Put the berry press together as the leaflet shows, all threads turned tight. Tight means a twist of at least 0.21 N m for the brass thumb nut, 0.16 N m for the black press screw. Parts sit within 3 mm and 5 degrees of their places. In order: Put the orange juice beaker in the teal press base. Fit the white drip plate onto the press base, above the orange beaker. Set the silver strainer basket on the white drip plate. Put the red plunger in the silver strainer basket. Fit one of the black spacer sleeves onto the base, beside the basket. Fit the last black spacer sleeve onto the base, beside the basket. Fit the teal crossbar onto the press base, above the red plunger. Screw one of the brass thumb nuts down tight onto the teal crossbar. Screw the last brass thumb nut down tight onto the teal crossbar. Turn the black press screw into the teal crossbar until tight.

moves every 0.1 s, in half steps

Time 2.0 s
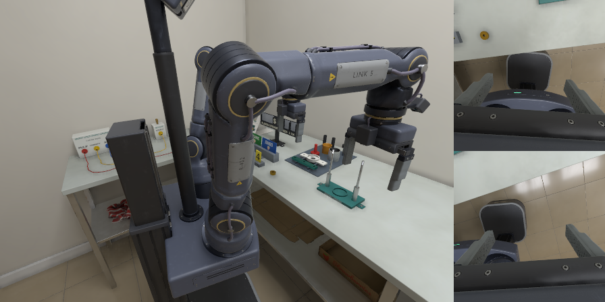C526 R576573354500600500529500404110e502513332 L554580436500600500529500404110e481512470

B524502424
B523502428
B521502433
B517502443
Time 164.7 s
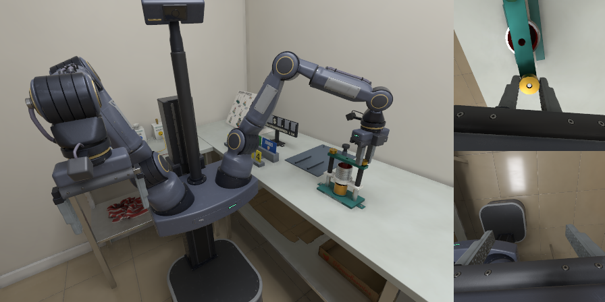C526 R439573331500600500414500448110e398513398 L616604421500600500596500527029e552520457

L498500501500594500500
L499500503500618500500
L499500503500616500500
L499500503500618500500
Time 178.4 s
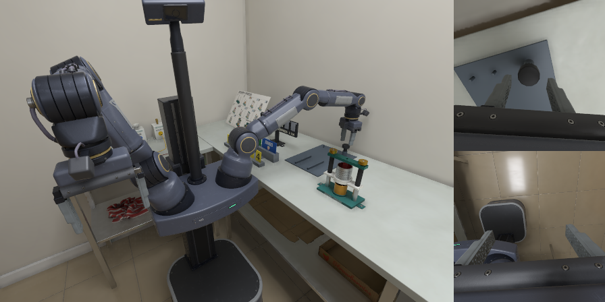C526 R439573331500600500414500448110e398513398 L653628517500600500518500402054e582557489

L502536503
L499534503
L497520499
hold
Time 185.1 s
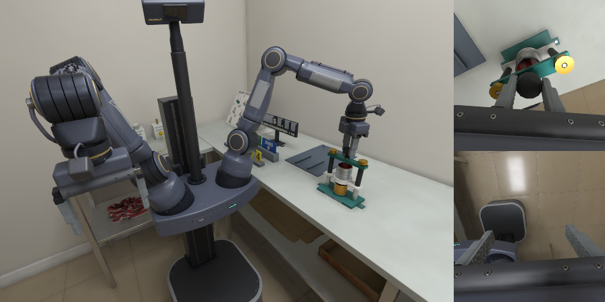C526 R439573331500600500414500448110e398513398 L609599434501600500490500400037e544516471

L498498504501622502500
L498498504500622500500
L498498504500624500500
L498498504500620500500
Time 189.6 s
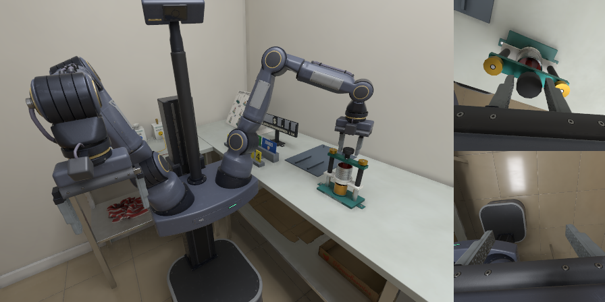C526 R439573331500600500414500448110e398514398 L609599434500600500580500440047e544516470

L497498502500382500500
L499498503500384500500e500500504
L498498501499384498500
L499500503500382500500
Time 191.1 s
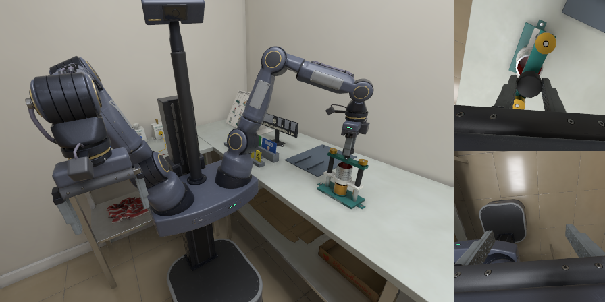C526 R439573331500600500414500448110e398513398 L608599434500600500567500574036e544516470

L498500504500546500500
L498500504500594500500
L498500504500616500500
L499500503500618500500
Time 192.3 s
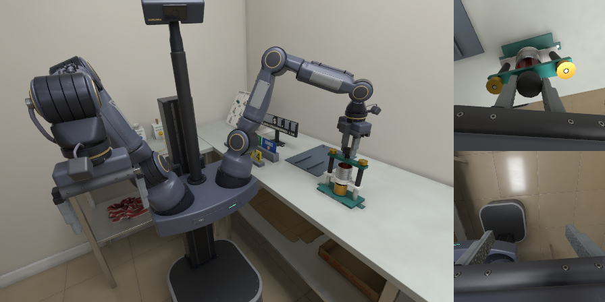C526 R439573331500600500414500448110e398513398 L608599434500600500509500400036e544516471

L499500503500620500500
L499500503500618500500
L499500503500618500500
L499500503500618500500
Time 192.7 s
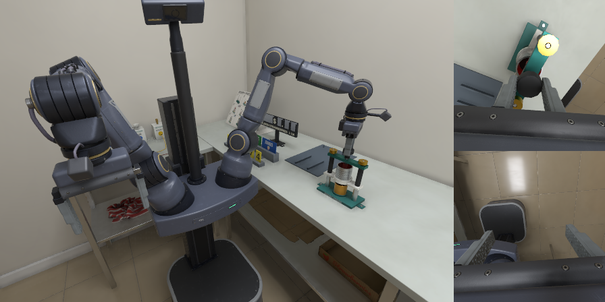C526 R439573331500600500414500448110e398513398 L608599434500600500431500428036e544516472

L499500503500616500500
L499500503500618500500
L499500503500618500500
L499500503500618500500
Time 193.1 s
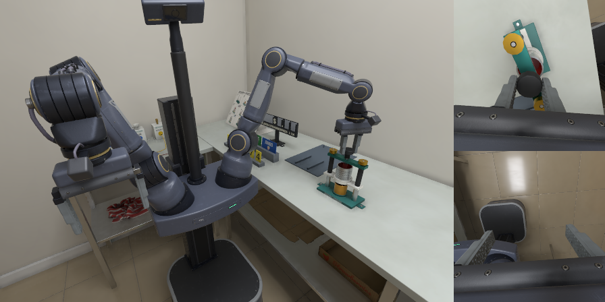C526 R439573331500600500414500448110e398513398 L608599434500600500400500504036e544516472

L499500503500616500500
L499500503500618500500
L499500503500618500500
L499500503500616500500
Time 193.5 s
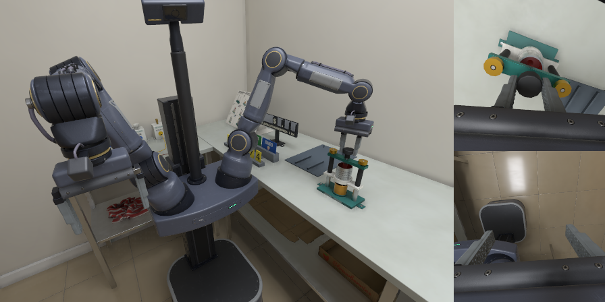C526 R439573331500600500414500448110e398513398 L609599434500600500437500578036e545517473

L499500503500618500500
L499500503500616500500
L499500503500618500500
L498500504500608500500
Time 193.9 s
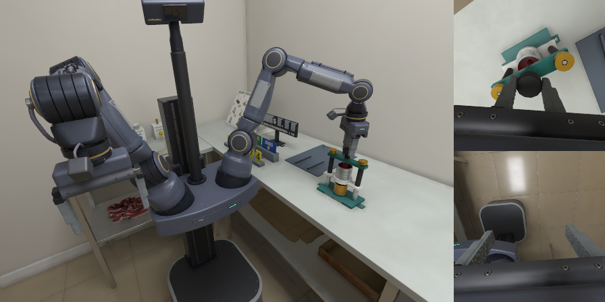C526 R439573331500600500414500448110e398513398 L609599434500600500515500599036e545517473

L498500504500570500500
L498500504500528500500
hold
hold
L498500504500500500510
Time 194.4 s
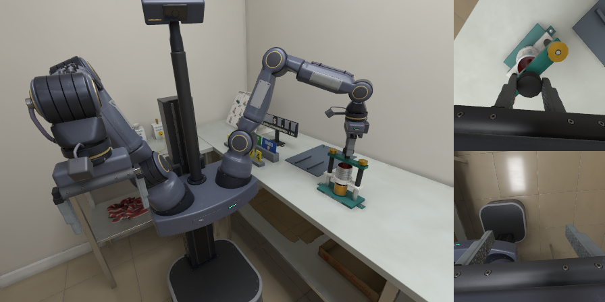C526 R439573331500600500414500448110e398513398 L609599434500600500536500593036e545517473

hold
hold
hold
hold
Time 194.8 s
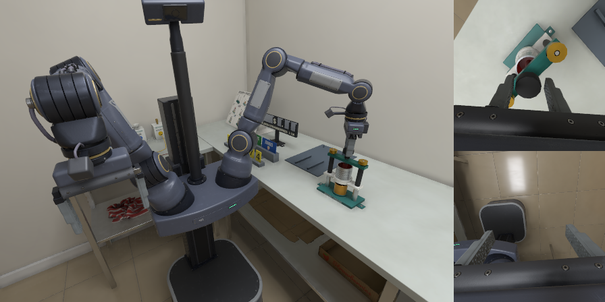C526 R439573331500600500414500448110e398513398 L608600434500600500536500593046e545517473

hold
L499498498500492500500
L500498500500452500500
L498498501500410500500
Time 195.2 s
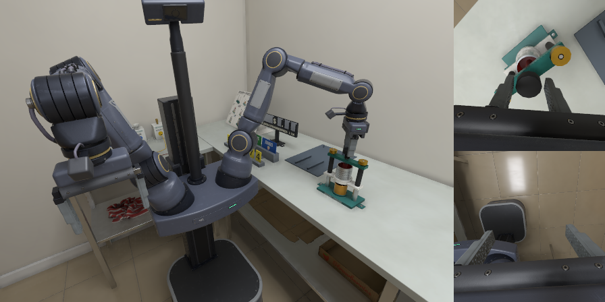C526 R439573331500600500414500448110e398513398 L609600434500600500514500599046e545517473

L498498501500388500500
L498498501500382500500
L498498501500382500500
L497498502500384500500
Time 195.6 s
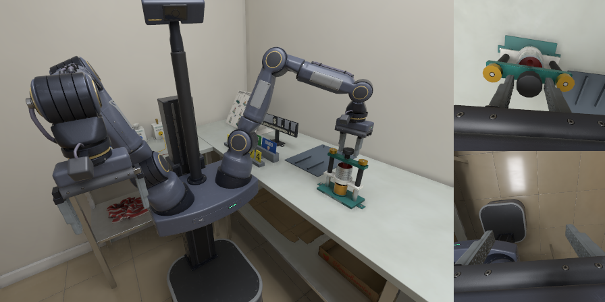C526 R439573331500600500414500448110e398513398 L609599434500600500436500577046e545517473

L497498502500382500500
L499498503500380500500
L498498501500384500500e504502502
L498500501500382500500
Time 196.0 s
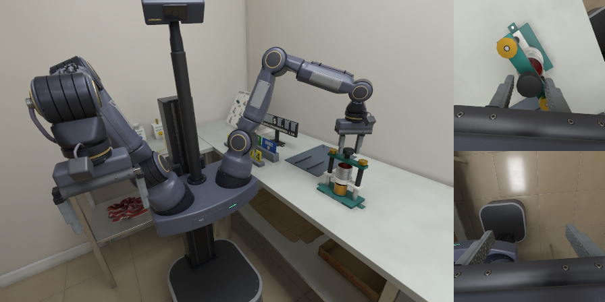C526 R439573331500600500414500448110e398513398 L608599434500600500400500502046e545517472

L498500504500382500500
L498498501500384500500
L498498501500384500500
L498498501500380500500
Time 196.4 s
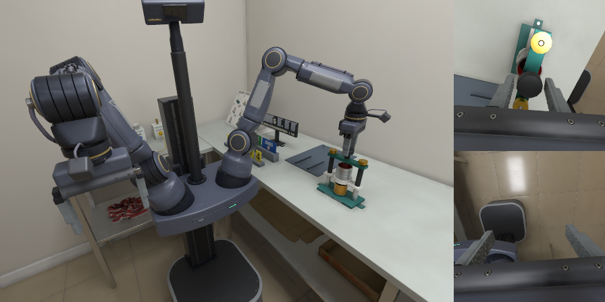C526 R439573331500600500414500448110e398513398 L608599434500600500433500426046e544516472

L499498503500382500500
L498498501500384500500
L498500501500384500500
L498500501500384500500
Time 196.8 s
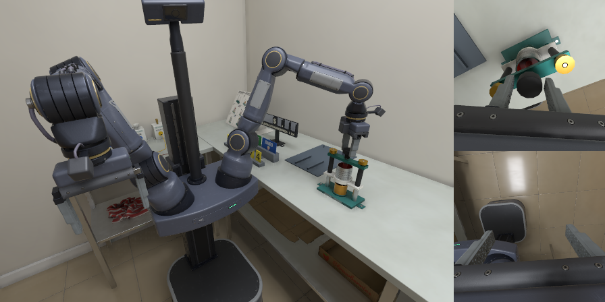C526 R439573331500600500414500448110e398513398 L609600434500600500511500401046e544516471

L499498503500384500500
L499498503500382500500
L497498502499382498500
L497498502499382498500
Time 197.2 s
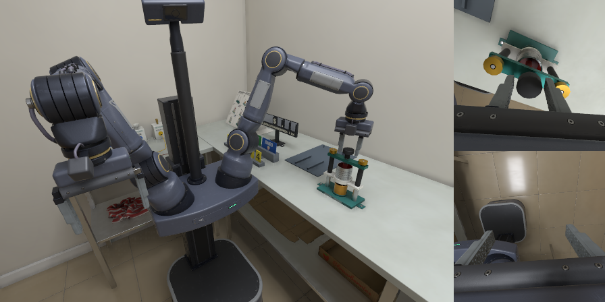C526 R439573331500600500414500448110e398513398 L608599434500600500581500442046e544516471

L498498501500380500500
L498498501500382500500
L498500501500382500500
L498498501499382498500
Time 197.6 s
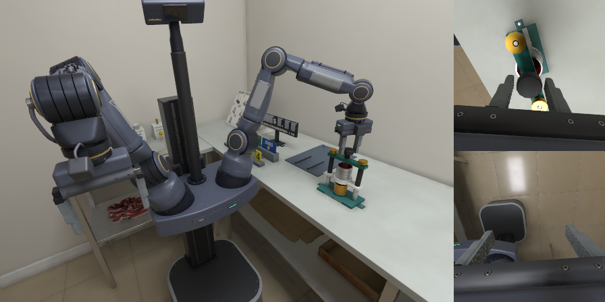C526 R439573331500600500414500448110e398513398 L608600434500600500597500523046e544516470

L499498503500380500500
L499498503500390500487
L498500501500430500500
hold
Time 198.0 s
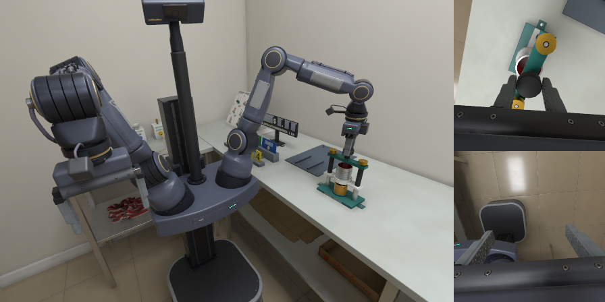C526 R439573331500600500414500448110e398513398 L608599434500600500565500576037e543516469

L499498503500496500500
L499498503
hold
L499498503499500498496
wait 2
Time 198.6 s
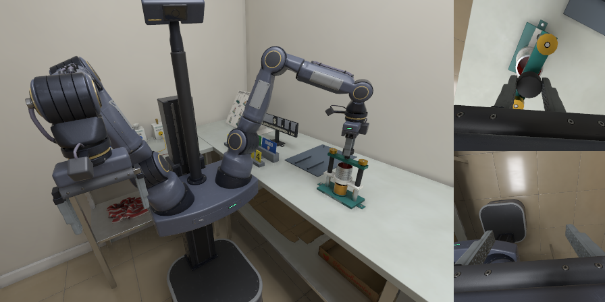C526 R439573331500600500414500448110e398513398 L608599434500600500564500577036e543516470

L499498503500548500500
L499498503500594500500
L499498503500616500500
L499498503500618500500
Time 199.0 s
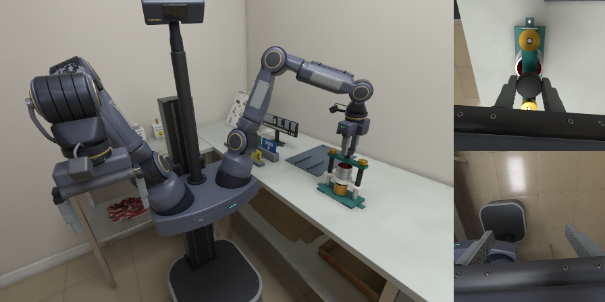C526 R439573331500600500414500448110e398513398 L608600434500600500590500544036e544516470

L499498503500620500500
L499498503500618500500
L499498503500618500500
L499498503500618500500
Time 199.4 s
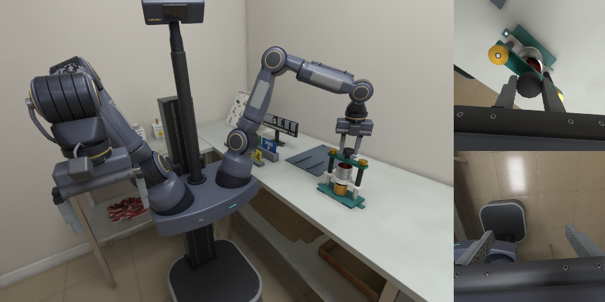C526 R439573331500600500414500448110e398513398 L608600434500600500587500451036e544516470

L499498503500618500500
L499498503500618500500
L499498503500616500500
L499498503500618500500
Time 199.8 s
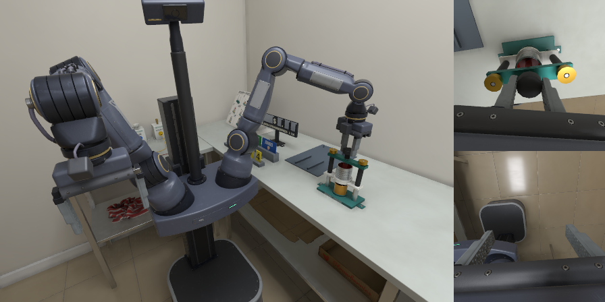C526 R439573331500600500414500448110e398513398 L608600434500600500521500402036e544516471

L499498503500618500500
L499498503500616500500
L499498503500616500500
L499498503500618500500
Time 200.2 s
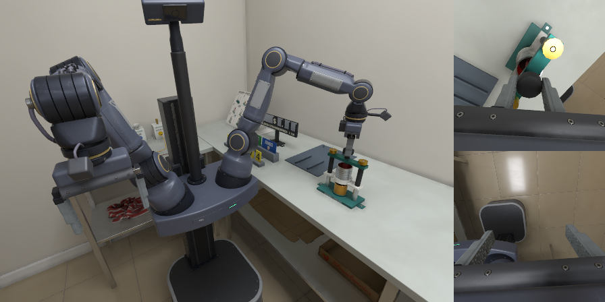C526 R439573331500600500414500448110e398513398 L608600434500600500450500414036e544516471

L499498503500620500500
L499498503500618500500
L499498503500616500500
L499498503500618500500
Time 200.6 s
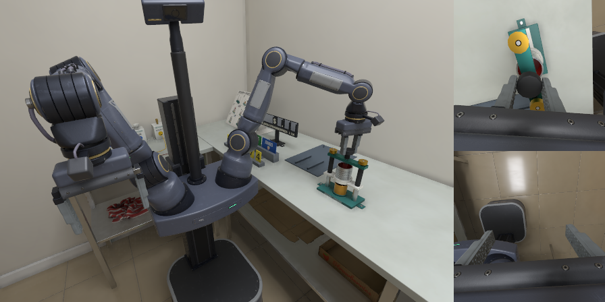C526 R439573331500600500414500448110e398513398 L608600434500600500400500492036e544516472

L499498503500618500500
L499498503500616500500
L499498503500616500500e505504509
L499498503500618500500
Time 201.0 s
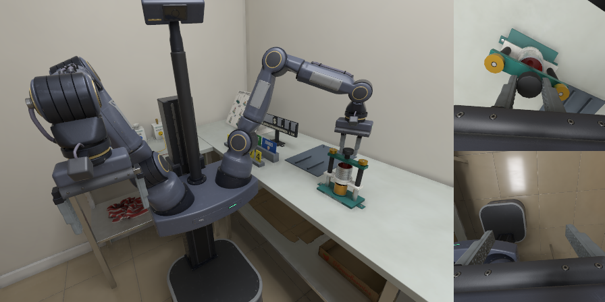C526 R439573331500600500414500448110e398513398 L608600434500600500428500569036e545517473

L499498503500618500500
L499498503500620500500
L499498503500616500500
L499498503500612500500
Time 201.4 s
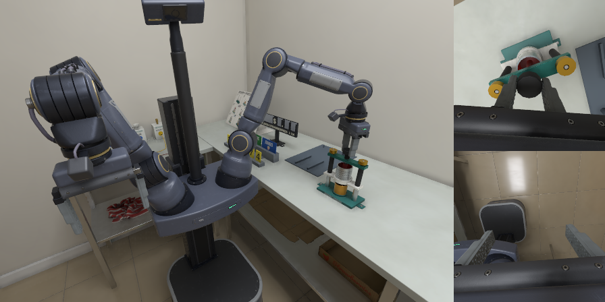C526 R439573331500600500414500448110e398514398 L608600434500600500504500600036e545517474

L499498503500572500500
L499498503500530500500
hold
hold
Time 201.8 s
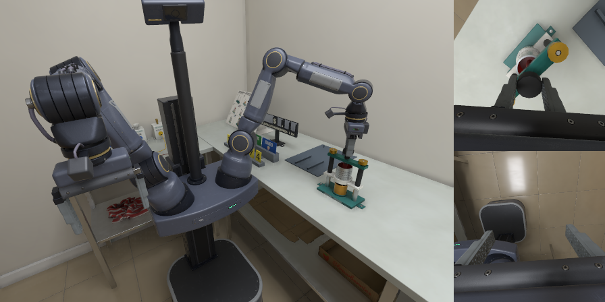C526 R439573331500600500414500448110e398513398 L608600434500600500536500593036e545517474

L499498503500498500510
hold
hold
hold
